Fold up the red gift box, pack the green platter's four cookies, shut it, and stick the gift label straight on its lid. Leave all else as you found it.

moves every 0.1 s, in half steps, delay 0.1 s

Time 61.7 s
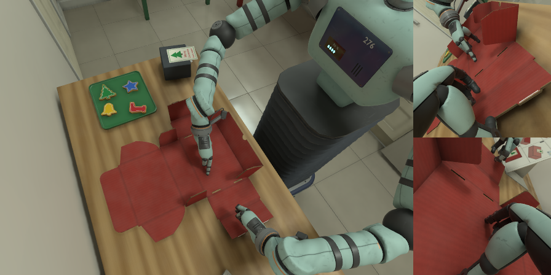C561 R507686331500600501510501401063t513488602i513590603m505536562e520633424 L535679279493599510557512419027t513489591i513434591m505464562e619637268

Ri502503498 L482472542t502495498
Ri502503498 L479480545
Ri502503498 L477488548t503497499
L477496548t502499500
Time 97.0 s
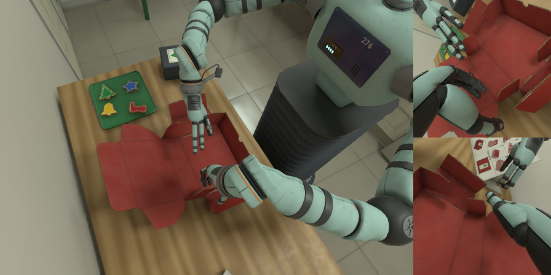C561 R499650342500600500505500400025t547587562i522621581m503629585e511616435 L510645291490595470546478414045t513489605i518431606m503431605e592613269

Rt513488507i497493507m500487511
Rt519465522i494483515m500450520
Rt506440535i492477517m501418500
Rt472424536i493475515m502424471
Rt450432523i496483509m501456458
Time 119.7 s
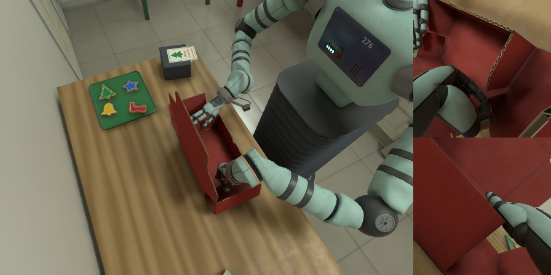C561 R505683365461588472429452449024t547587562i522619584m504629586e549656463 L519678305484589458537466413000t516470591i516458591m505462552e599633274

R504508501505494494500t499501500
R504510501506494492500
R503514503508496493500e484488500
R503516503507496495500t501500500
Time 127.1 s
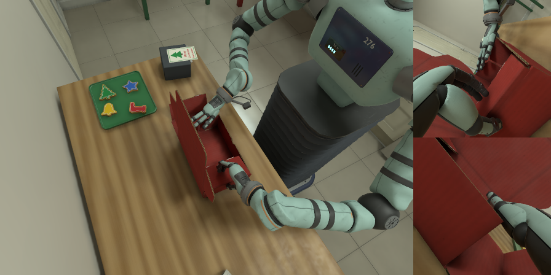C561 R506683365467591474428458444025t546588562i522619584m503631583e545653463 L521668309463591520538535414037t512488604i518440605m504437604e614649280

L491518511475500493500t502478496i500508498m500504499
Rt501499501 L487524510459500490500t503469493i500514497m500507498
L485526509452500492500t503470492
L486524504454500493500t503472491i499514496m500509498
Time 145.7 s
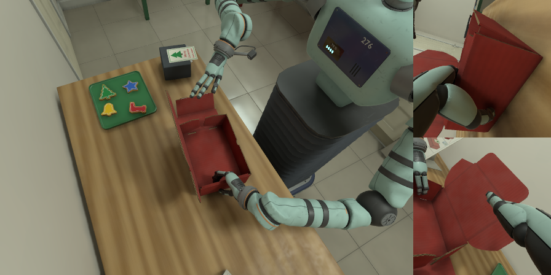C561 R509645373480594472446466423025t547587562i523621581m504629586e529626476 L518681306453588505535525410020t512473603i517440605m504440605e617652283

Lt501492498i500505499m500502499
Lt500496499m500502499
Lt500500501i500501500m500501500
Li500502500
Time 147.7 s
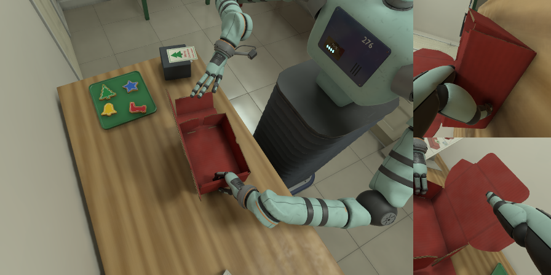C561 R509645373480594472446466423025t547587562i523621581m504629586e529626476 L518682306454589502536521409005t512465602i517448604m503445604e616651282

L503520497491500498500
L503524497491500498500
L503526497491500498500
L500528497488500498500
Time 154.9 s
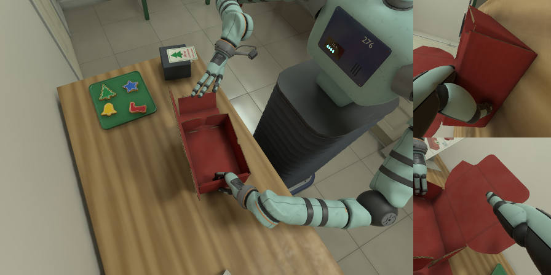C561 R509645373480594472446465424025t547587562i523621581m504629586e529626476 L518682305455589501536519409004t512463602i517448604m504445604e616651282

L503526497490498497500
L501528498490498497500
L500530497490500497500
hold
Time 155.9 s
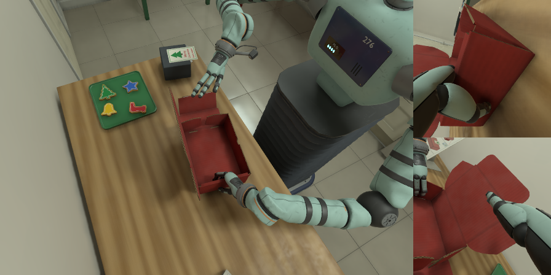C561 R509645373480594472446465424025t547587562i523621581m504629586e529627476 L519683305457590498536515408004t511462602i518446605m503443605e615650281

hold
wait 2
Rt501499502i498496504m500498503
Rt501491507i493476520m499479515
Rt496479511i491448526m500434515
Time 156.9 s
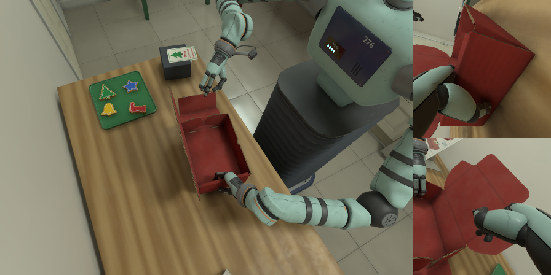C561 R509645373480594472446465424000t535559573i514552607m504543582e529626476 L519683305457590498536515408004t511462602i518446605m503443605e615650281

hold
R498500496t496498497 Lt504489495i499511496
R499502479501496498500t499499499i500501500 Lt503491496i499510496m500506498
R498504455501492498500t499500498 Lt503492496
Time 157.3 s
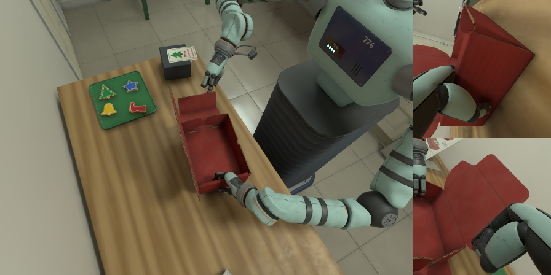C561 R509645373480594472446465424000t519537570i515539604m505537563e529627475 L519683305457590498536515408004t511462602i518446605m503443605e615650281

R498506426501488496500 Lt503493497i500509497m501505498
R501506403501484496500i500501501
R501506390501482496500t499501499 Lt503494498
R501506388501480496500 Li499508498m500505499
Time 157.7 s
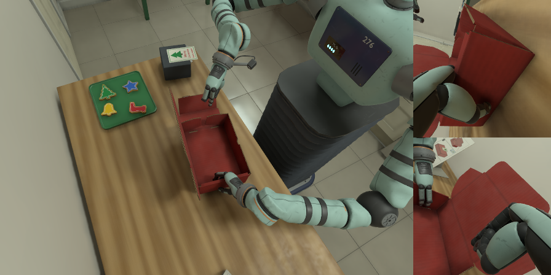C561 R509646358484594471452467419000t518537568i515539604m505537563e523630461 L519683305457590498536515408004t511462601i518446605m504443605e615650281

R503508389499480494500
R503508389499480494500
R500510392500482497500
R499512396500484497500
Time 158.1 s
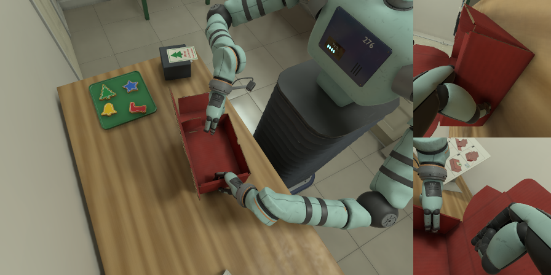C561 R511648334493595470463470412000t518537568i515540605m505537563e518631439 L519683305458591498536515408005t511462601i517446605m503443605e615650281

R498522411498488496500
R497534428498490499500
R494540444498494499500
R493542458
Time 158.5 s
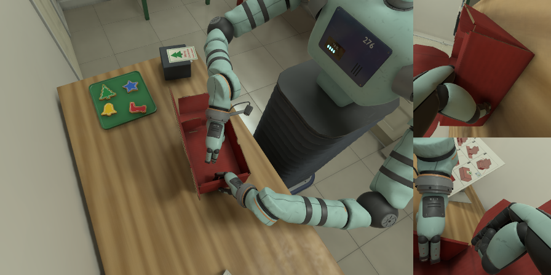C561 R511653314498595470472471409000t518537568i515540605m505537563e519630421 L519683305458591498536514408005t511462601i517446605m503443605e615650281

R492540468
R493538474
R495530483
R497520495
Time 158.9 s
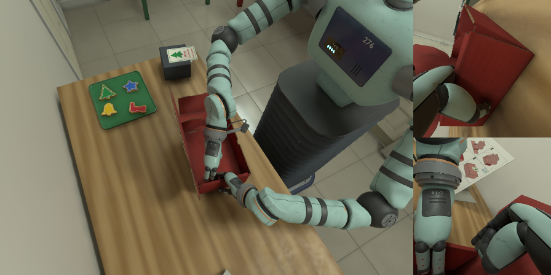C561 R510662306498595470472470409000t518537568i515540605m505537563e522632414 L519683305458591498536514408005t511462601i517446605m503443605e615650281

R497512500
R497508500
R497508500
R497506500
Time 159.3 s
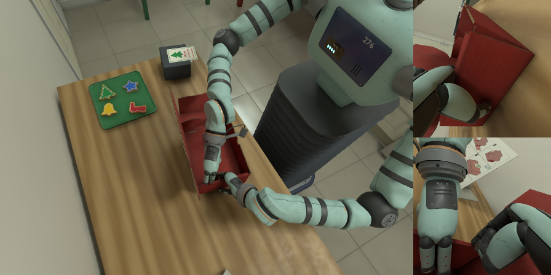C561 R510666306498595469472470409000t518537568i515540605m505537563e523633413 L519683305458591498536514408005t511462601i517446605m503443605e615650281

R497506500
R499506502i500499500
R499508502
R497512500
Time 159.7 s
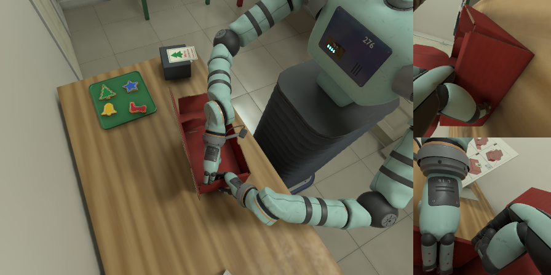C561 R510667306498595469472470409000t518537568i515541605m505537563e524634413 L519683305458591498536514408005t511462601i517446605m503443605e615650281

R497514500i500499500
R497516500
L500528497
hold
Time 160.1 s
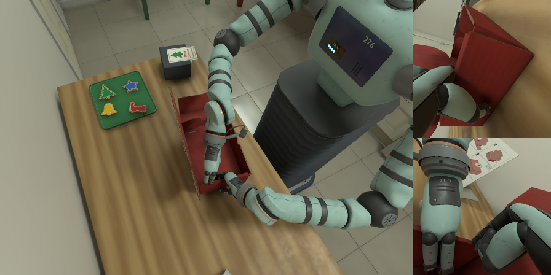C561 R510667306498595469473469409000t518537568i515541605m505537563e524634414 L519683305458591498536514408005t511462601i517446605m503443605e615650281

hold
R496518502 Lt504493497i500510497
R496520502 L500530497t504491496m500506498
R496522502i500499500 Li500511496
R494526501 L500532497
R494528501
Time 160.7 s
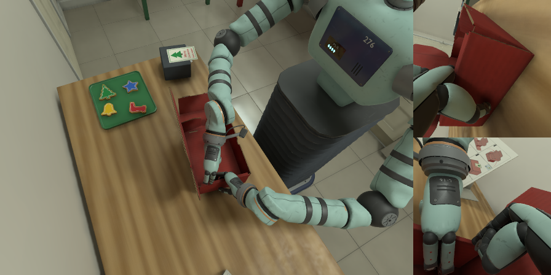C561 R510667306498595468473469409000t518537568i514541605m505537563e524634414 L519683305458591497536514408004t511462601i517446605m503443605e615650281

R494530501i500497499
hold
hold
hold
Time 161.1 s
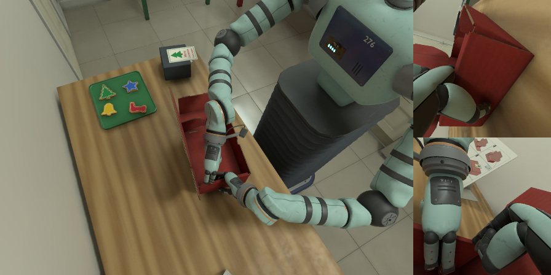C561 R510667306498595468473468409000t518537568i514542605m505537563e524635414 L519683305458591498536514408004t510462601i517446605m503443605e614650281

Ri500496499
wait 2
R494516501i500495498 L500528497
R496502499 L500526497495500503500t504492497i500510497
R496484499 L500522497498500506500
R498468506i500496499 L500518497501498506500
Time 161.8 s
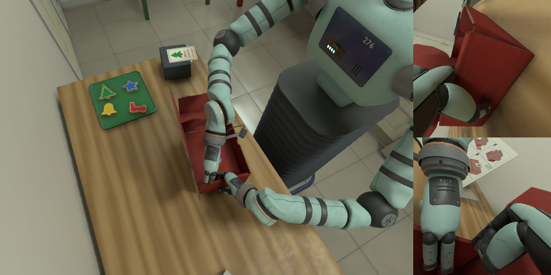C561 R510667306498595469472470409000t518537568i515538604m505537563e524634414 L519683305458591499536515408004t511462601i517446605m503443605e615650281

R501452527500502500500i500498499 L500514497501498506500t503493497i500509497
R505448551503508500500i500501500 L500512500503500505500
R506460569507524495500i499503501 L500508500503500505500
R503472582510540490500e496506553 L500506500503500505500i500508498m500504499
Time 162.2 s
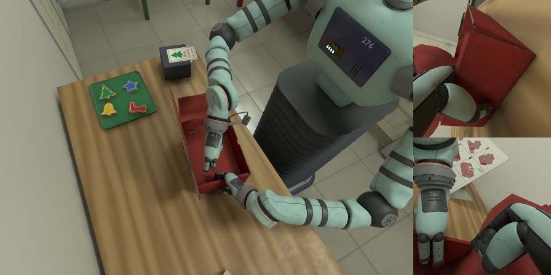C561 R510657314497596471468471410000t518537568i515536603m505537563e521632419 L519683305456590502536520409005t511463602i518447604m503444605e616651282

R502484587513552490500i499503501 L500504500503500505500
R502494587516560490500 L500502500
R500496585516564490500
R499496587516564490500i500499500
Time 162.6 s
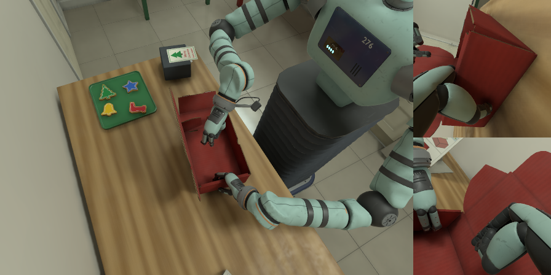C561 R510654333495598481433483428000t518537568i515540604m505537563e521635429 L518682305454589503536522409005t512464602i518448605m503444605e617651282

R499498587519564490500i500500501
R498500586519562490500
R493506582515554491500
R485516578512544494500
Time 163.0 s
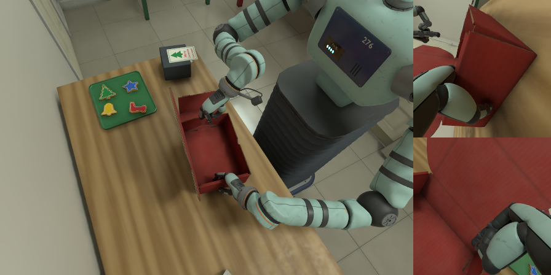C561 R509654352497600495407495465000t518537568i515539604m505537563e525641430 L518682305454589503536522409005t512464602i518448605m503444605e617651282

R481522565508526496500
R481522546504512498500
R488514524503504500500
R498506509
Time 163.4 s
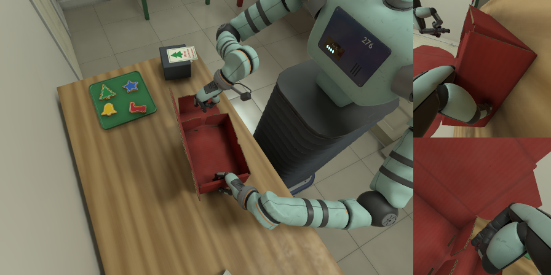C561 R505658364499600499402499481000t518537568i515539604m505537563e528645437 L518682305454589503536522409005t512464602i518448605m503444605e617651282

R502500501
hold
hold
hold
R503498503
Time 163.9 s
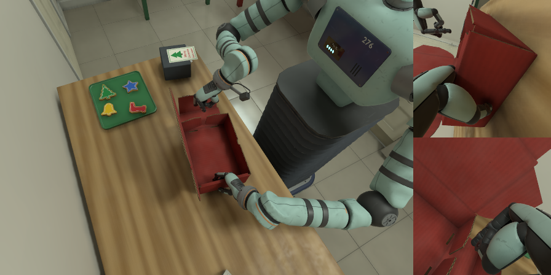C561 R505659364499600500402499481000t518537568i515539604m505537563e528645438 L518682305454589503536522409005t512464602i518448605m503444605e617651282

R505500504
hold
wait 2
Rt500500501i499503501
Rt500500511i499514504m499500508
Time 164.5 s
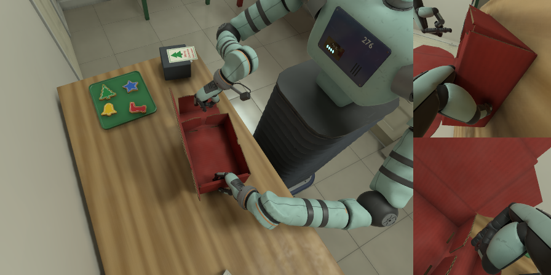C561 R506659365499600500402499480000t518537568i515539604m505537563e529645438 L518682305454589503536522409005t512464602i518448605m503444605e617651282

Rt498487530i499527504m498509526
Rt496464536i502540501m498534540
Rt496455524i503538497m499545534
Rt497465509i504526496m500543517
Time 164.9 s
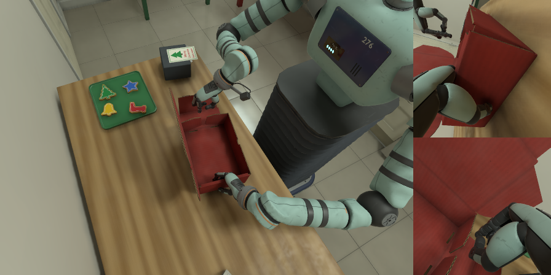C561 R506659365499600500402499480013t516528595i514563608m504544589e529645438 L518682305454589503536522409005t512464602i518448605m503444605e617651282

Rt499481499m500526503
Rt499491498m500513499
hold
hold
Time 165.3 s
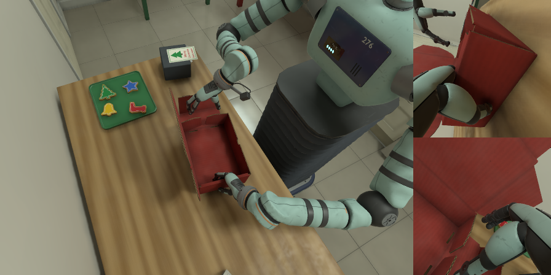C561 R506659365499600500402499480080t513492604i518588604m503588606e529645438 L518682305454589503536522409005t512464602i518448605m503444605e617651282

R500504500t500499500
R497514500
R499522502
R502524501e498498512
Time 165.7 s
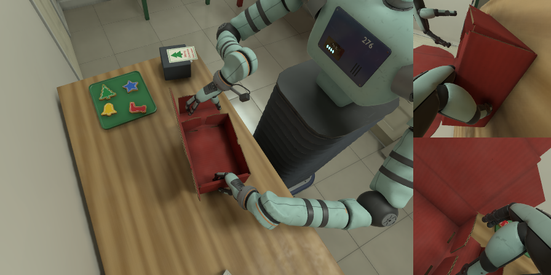C561 R506661365499600500402499481080t513489603i518589604m503590605e529645439 L518682305454589503536522409005t512464602i518448605m503444605e617651282

R502522501
R500518500
R500514500
R502512501
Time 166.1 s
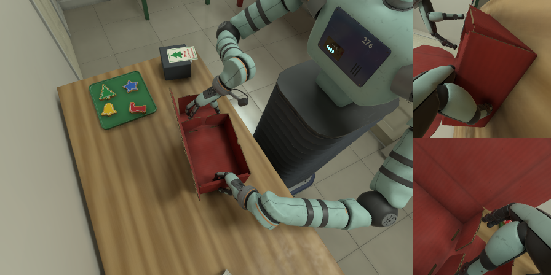C561 R505666365499600500402499481080t513489603i518589604m503590605e529645441 L518682305454589503536522409005t512464602i518448605m503444605e617651282

R502508501
R502508501
R502510501 Lt502490496i499506498
R502512501
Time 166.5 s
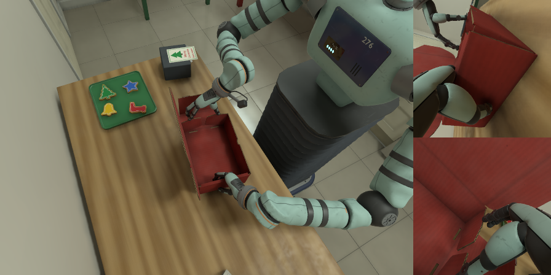C561 R505668365499600500402499480080t512488603i518590604m503590605e529646441 L518682305454589503536522409005t511464602i518448605m503444605e617651282

R501514498t501502501
R501516498
R502516501t503503501
Rt503504502i501498501
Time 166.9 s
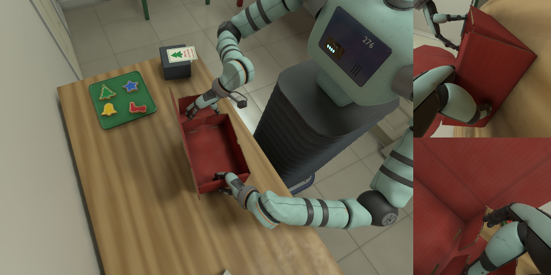C561 R505668365499600500402499480080t511487602i517591604m503590605e529646441 L519682306454589503536522409005t511464602i517448605m503444605e617651282

Rt504505502
Ri501497501
Rt503507502i501495502m500497500 Lt503487494i500508497m501504498
Rt501507502i501494502m500495500 Lt503486494i500509497m501505498
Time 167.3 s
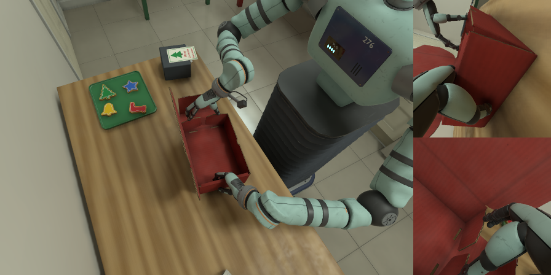C561 R505668365499600499402499480080t512488603i517591604m503590605e529646441 L519682306454589503536522409005t511464602i517448605m503444605e616651282

R503518500t501506502i500493502m500495500 Lt503485493i500510497m500506498
Ri500495501m500496500
R502520501t501506502m500499500
R503522503t502514503i500491503m500498500
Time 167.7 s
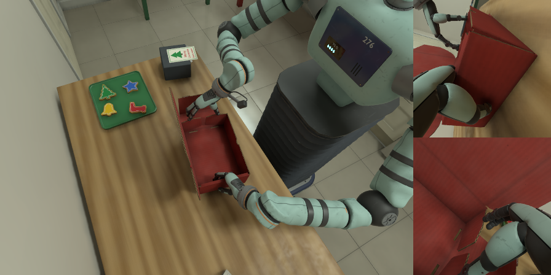C561 R505668364499600499402499481080t511489603i517590604m503585605e529646441 L519682305454589503536522409004t511463602i518448605m504445605e616651282

R503522503t502523504i500485504m500495501
Rt503528503i500481504m500493500 L500506500
L500508500499502502500
Rt502519501i500489502m500497500 L498510499497502500500
